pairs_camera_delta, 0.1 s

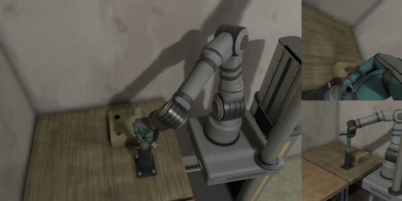R -27 127 886, 2 69 73, -79 -44 44, 10, tips 13 26 104, 18 48 106, 4 48 105. Camera 1724, -1 -70 -71

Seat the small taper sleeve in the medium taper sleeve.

position x=+0 y=+0 z=+0 grip=-10 thumb thumb_x=+1 thumb_y=+9 thumb_z=-3 index index_x=+0 index_y=-7 index_z=-2 middle middle_x=+0 middle_y=-4 middle_z=-2
